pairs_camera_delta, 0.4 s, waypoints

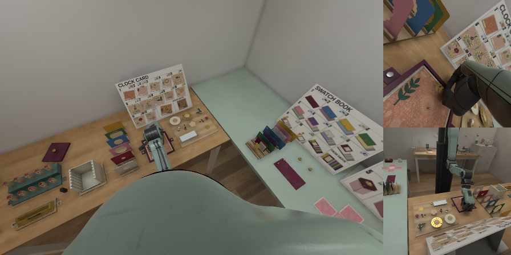R -207 53 958, 23 42 88, -52 -71 48, 0, tips 22 52 128, 25 67 131, 9 53 82, -13 49 73. Base. Camera 832, 0 -56 -83

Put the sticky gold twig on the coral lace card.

position x=+3 y=+3 z=-1 thumb thumb_x=+0 thumb_y=-5 thumb_z=+1 index index_x=+0 index_y=-1 index_z=+0 middle middle_x=+0 middle_y=-2 middle_z=+5 ring ring_x=+0 ring_y=-1 ring_z=+6 | base forward=+0 left=+0 turn_left=+0.0
